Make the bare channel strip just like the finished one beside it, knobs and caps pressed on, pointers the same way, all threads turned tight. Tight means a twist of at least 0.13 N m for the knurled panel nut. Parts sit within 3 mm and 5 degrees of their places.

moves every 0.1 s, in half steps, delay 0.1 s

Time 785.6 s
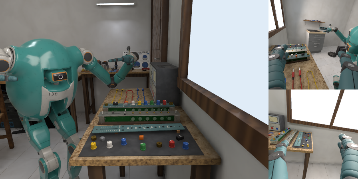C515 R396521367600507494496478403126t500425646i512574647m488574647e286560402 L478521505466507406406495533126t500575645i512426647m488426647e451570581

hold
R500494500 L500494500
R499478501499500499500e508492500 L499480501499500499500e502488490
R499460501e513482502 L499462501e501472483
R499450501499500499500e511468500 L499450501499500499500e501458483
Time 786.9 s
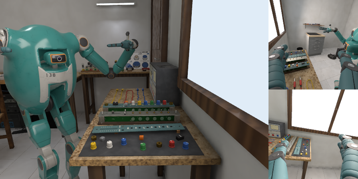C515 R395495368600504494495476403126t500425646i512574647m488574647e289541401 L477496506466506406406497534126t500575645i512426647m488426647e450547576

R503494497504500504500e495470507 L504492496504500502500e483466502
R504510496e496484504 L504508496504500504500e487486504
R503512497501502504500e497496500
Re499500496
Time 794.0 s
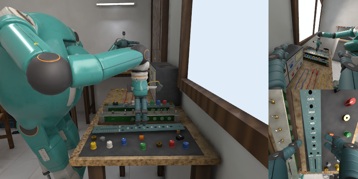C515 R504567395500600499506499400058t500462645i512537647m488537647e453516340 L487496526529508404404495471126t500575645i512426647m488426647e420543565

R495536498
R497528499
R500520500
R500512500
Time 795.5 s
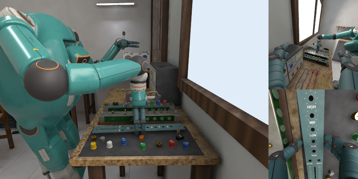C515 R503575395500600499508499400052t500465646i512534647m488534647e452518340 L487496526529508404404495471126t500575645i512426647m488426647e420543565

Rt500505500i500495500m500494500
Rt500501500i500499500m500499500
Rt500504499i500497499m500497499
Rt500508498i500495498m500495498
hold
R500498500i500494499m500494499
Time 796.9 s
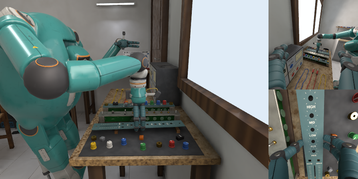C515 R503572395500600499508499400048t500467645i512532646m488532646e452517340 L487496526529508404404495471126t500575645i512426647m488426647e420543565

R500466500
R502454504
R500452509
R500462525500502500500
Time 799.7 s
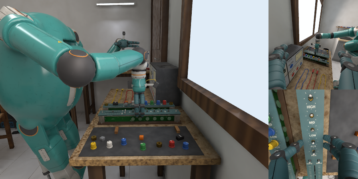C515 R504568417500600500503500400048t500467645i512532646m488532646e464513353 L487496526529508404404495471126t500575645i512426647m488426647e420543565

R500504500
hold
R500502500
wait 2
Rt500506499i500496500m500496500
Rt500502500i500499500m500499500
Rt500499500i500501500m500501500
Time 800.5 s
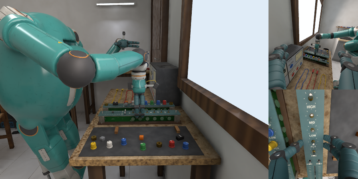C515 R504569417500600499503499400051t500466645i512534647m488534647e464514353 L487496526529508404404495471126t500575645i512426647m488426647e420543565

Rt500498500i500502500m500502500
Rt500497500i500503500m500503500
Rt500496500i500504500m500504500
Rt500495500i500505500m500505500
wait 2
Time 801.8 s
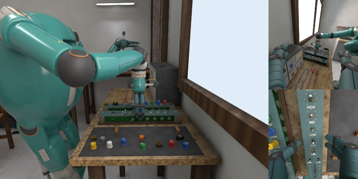C515 R504566417500600499503499400061t500460645i512539647m488539647e464513353 L487496526529508404404495471126t500575645i512426647m488426647e420543565

R500466500
R500480500
hold
hold
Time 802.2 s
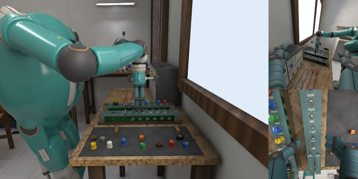C515 R504561416500600499503499400061t500460645i512539647m488539647e465510352 L487496526529508404404495471126t500575645i512426647m488426647e420543565

R506490481500498500500t500504500i500496500m500496500
R516480457500494500500t500512500i500488500m500488500
R527484424500488500500t500512500i500488500m500488500
R534496400501484502500t500512500i500488500m500488500
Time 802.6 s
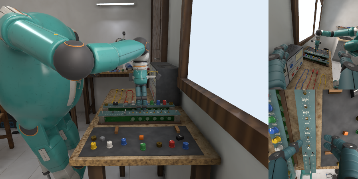C515 R507558407500600499508499400044t500469646i512530647m488530647e463506347 L487495526529507404404495471126t500575645i512426647m488426647e420543565

R537500387500484500500t500502500i500499500m500499500
R538500384500482500500t500511497i500491498m500491498
R538500386500482500500t500503500i500496500m500496500
R537506391500484500500t500504500i500495500m500495500
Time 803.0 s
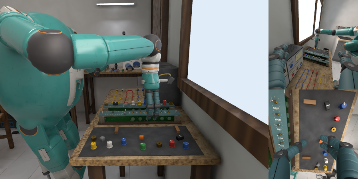C515 R514558386500600500519500402029t500477644i512524646m488523646e458502338 L487495526529508404404495471126t500575645i512426647m488426647e420543565

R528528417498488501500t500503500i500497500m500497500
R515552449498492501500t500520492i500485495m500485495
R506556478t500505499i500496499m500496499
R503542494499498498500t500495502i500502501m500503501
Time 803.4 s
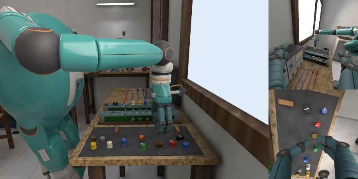C515 R520567370499600500526500404006t500490641i512513644m488513644e454503335 L487496526529508405404495471126t500575645i512426647m488426647e420543565

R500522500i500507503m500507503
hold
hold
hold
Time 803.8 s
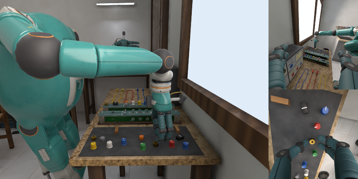C515 R520570370499600500527500404023t500480645i512520647m488520647e454504335 L487495526529508404404495471126t500575645i512426647m488426647e420543565

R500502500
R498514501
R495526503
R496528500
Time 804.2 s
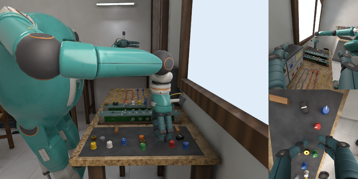C515 R519572370499600500527500404023t500479645i512520647m488520647e453505336 L487496526529508404404495471126t500575645i512426647m488426647e420543565

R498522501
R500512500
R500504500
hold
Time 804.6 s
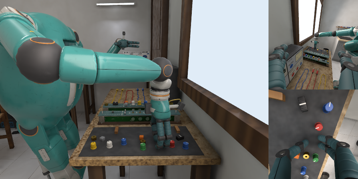C515 R519576370499600500527500404023t500479645i512520647m488520647e453507336 L487495526529508404404495471126t500575645i512426647m488426647e420543565

hold
R500488500
R500476500
R501472502
R500478500
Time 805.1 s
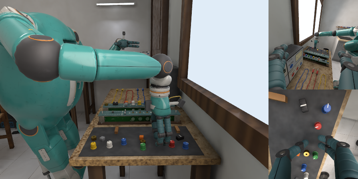C515 R519572371500600500527500404023t500479645i512520647m488520647e453505335 L487495526529508404404495471126t500575645i512426647m488426647e420543565

R500488500
hold
hold
hold
R496484500500490500500
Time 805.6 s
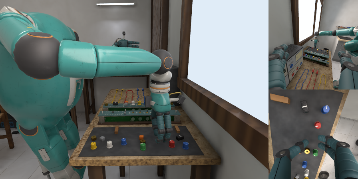C515 R519570371499600500527500404023t500479645i512520647m488520647e453504335 L487496526529508404404495471126t500575645i512426647m488426647e420543565

R490472503500474500500
R484476504500450500500
R475490504500428500500
R471498505500418500500e482496483
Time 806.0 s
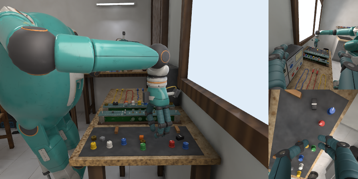C515 R515566371500600500559500419023t500479645i512520647m488520647e451501332 L487496526529508404404495471126t500575645i512426647m488426647e420543565

R470500507500414500500
R470500507498414501500
R472500506498418501500
R475504504500430500500
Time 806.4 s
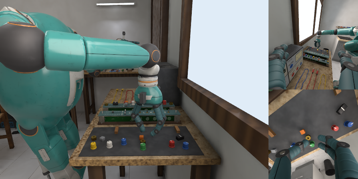C515 R509566372500600499595500469023t500479645i512520647m488520647e448499329 L487495526529507404404495471126t500575645i512426647m488426647e420543565

R480508504501442502500
R488518502501462502500
R494524501500480500500
R497516499500492500500
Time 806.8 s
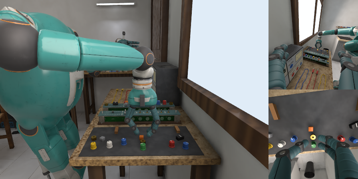C515 R506569373500600500600500500023t500479645i512520647m488520647e446500328 L487496526529508404404495471126t500575645i512426647m488426647e420543565

R500504500
R500500500
hold
R500502500
R500514500
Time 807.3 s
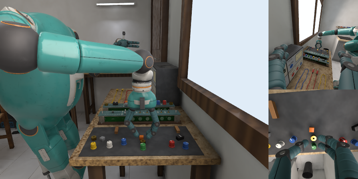C515 R506570373500600500600500501023t500479645i512520647m488520647e446500328 L487495526529508404404495471126t500575645i512426647m488426647e420543565

R498526501
R498528501
R498522501
R498512501
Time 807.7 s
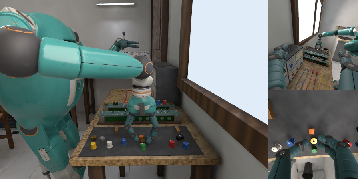C515 R505575373500600500600500501023t500479645i512520647m488520647e446503329 L487496526529508404404495471126t500575645i512426647m488426647e420543565

hold
R500500500
hold
Rt500503500i500496500m500495500
Rt500504500i500495500
Rt500504500i500495500m500495500
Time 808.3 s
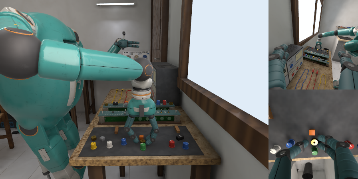C515 R505576373500600500600500501018t500481645i512517647m488517647e446503329 L487495526529508404404495471126t500575645i512426647m488426647e420543565

Rt500504500i500495500m500494500
Rt500504500i500495500m500494500
Rt500504501i500495500m500494500
Rt500499500i500495500m500499499
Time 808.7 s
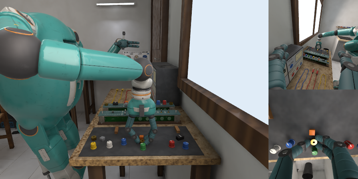C515 R505575373500600500600500501010t500485646i512512647m488512647e446503329 L487495526529508404404495471126t500575645i512426647m488426647e420543565

Rt500501499i500499499m500497499
Rt500505498i500497499m500495498
Rt500509497i500496498m500493498
R500496500t500508497m500495498
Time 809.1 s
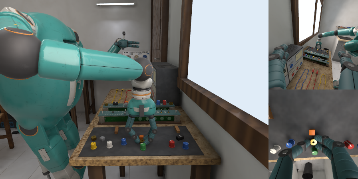C515 R505576373500600500600500501008t500485645i512511647m488511647e446503329 L487496526529508404404495471126t500575645i512426647m488426647e420543565

R500474500m500494498
R499448503500498500500
R493424508500492500500i500495498
R483416518500484500500
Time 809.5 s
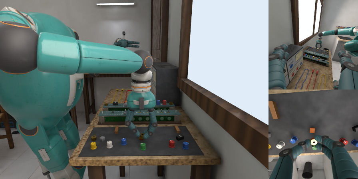C515 R504565374500600500600500503008t500486645i512511647m488511647e446498327 L487495526529508404404495471126t500575645i512426647m488426647e420543565

R459440542500464500500
R435476565498444501500m500493497
R426496574498434501500
R425500577499432503500
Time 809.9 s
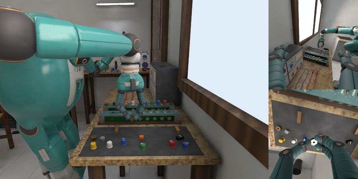C515 R492557386501600499592500539008t500486645i512511647m488511647e446495327 L487496526529508404404495471126t500575645i512426647m488426647e420543565

R425500577499432503500t500507498i500495498
R424500578501432502500
R424502575501432502500t500508497
R426502574501434502500
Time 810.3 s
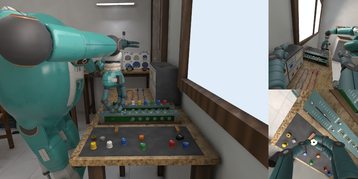C515 R476557402500600499560500580007t500486645i512511646m488511647e451498331 L487495526529508404404495471126t500575645i512426647m488426647e420543565

R432504568500440500500i500494498
R443510558500450500500
R465520537501468502500
R483526516501484502500
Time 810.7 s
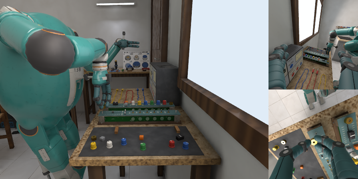C515 R464560414500600500527500596007t500486645i512510646m488511647e458504339 L487496526529508404404495471126t500575645i512426647m488426647e420543565

R494518506
R498508501
hold
hold
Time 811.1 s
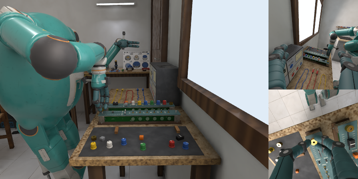C515 R463562415500600500525500597007t500486645i512510646m488511647e458505340 L487495526529508404404495471126t500575645i512426647m488426647e420543565

R501500502
hold
R499502503
R499506503
R500510500
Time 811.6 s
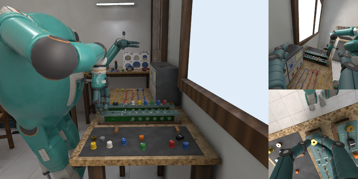C515 R463562415500600500525500597007t500486645i512510646m488511647e458506340 L487495526529508404404495471126t500575645i512426647m488426647e420543565

R500510500
hold
R500502500
hold
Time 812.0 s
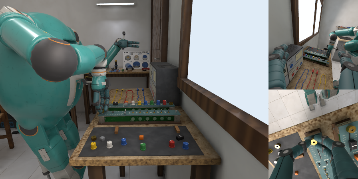C515 R463564415500600500525500597007t500486645i512510646m488511647e458507340 L487496526529508404404495471126t500575645i512426647m488426647e420543565

hold
R500502500t500509496m500492497
R500504500498508501500
R498504501498548501500
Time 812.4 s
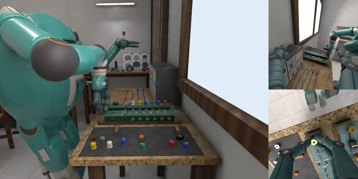C515 R463564415500600500526500597007t500486645i512510646m488511647e458507340 L487496526529508404404495471126t500575645i512426647m488426647e420543565

R498502501500592500500t500507497
R500502500502614499500t500508497
R500502500500618500500i500494498
R498502501500618500500m500492497e486538508
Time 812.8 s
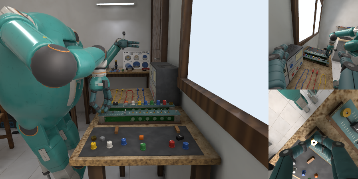C515 R463564416500600500580500559006t500487645i512510646m488511647e456512341 L487496526529508404404495471126t500575645i512426647m488426647e420543565

R500502500500618500500
R499502498500618500500
R499502498499618498500
R500502500499616498500e494516506
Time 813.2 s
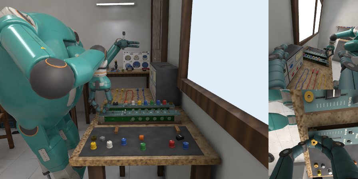C515 R463564416500600500597500476006t500487645i512510646m488511647e453520343 L487496526529508404404495471126t500575645i512426647m488426647e420543565

R500502500500614500500e501500502
R499502498500612500500e502498499
R499502498500612500500e502496499
R499502498500614500500e502494499
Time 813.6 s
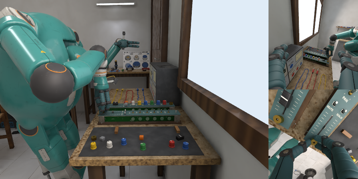C515 R463565416500600500546500411006t500487645i512510646m488510647e453520343 L487496526529508404404495471126t500575645i512426647m488426647e420543565

R499502498500616500500e503492496
R499502498500616500500e499500498
R499502498500618500500e499500498
R499502498500618500500e497504499
